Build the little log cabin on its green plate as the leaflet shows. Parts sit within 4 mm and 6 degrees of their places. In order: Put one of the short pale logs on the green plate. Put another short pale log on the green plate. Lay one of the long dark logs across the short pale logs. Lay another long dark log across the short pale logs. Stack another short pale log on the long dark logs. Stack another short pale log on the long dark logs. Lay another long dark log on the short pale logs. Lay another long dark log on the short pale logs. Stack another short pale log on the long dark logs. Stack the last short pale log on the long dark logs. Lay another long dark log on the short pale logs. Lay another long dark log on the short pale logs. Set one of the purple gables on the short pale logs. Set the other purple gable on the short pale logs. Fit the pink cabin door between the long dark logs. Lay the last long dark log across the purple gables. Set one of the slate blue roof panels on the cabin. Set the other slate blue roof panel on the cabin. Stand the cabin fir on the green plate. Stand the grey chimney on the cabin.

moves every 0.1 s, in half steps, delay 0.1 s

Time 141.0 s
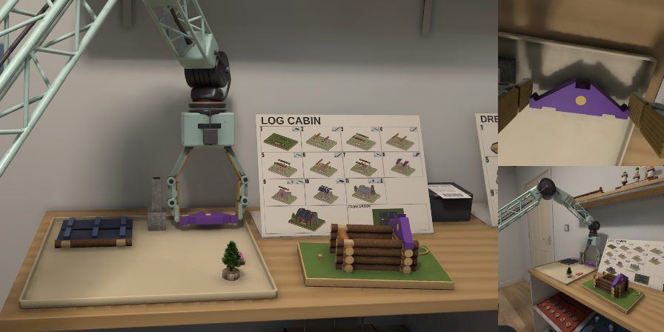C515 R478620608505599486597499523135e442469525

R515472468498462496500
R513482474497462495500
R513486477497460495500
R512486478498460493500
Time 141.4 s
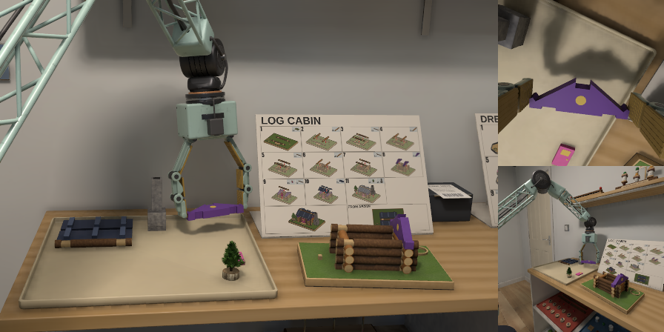C515 R481614602511599489587496549135e440462519

R512490478497462492500
R512488478497462492500
R512490481495462493500
R512488481494462492500
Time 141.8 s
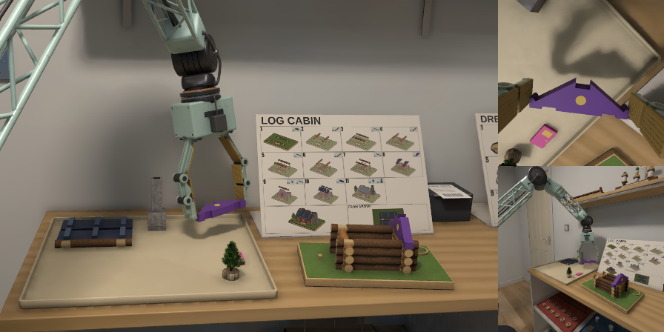C515 R484612597519598492569493572135e438457514

R512488481494462492500
R513490479492462490500
R515490481492462490500
R515490481492462490500
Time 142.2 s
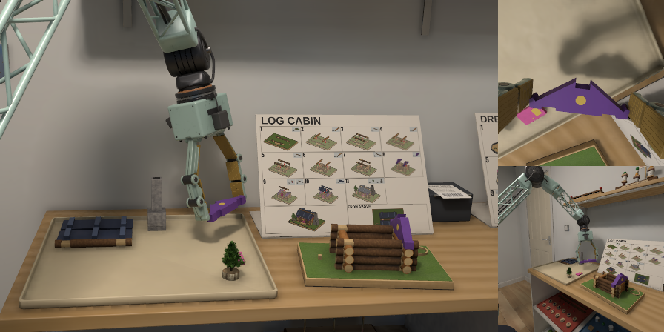C515 R487610593526596494545493589135e436453510

R515490481490462491500
R515492481490462491500
R516490482488464489500
R517490481488464489500
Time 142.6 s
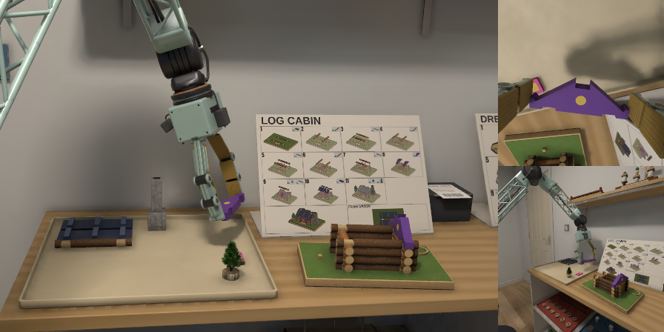C515 R490608589534594497518497598135e434450507

R517492481488464489500
R517492481488464489500
R516492482485464489500
R516492482485464489500
